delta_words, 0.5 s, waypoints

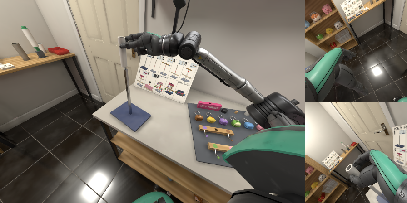R -94 97 403, -96 23 -14, -14 -2 99, 19, tips 16 28 124, 23 63 125, 6 63 125, -10 43 56, -22 41 51. L -498 100 -121, 11 98 17, 87 -1 -49, 96, tips 15 12 123, 21 -106 124, 4 -106 125, -13 -107 122, -28 -104 102. Base. Head -26 34. Camera 1277, 4 67 74, 100 -7 0

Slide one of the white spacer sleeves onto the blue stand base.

R down 26 near 1 tipaway 0 close 15t501516496i499491497m499494498r500499500l501500501 L right 0 B500500500
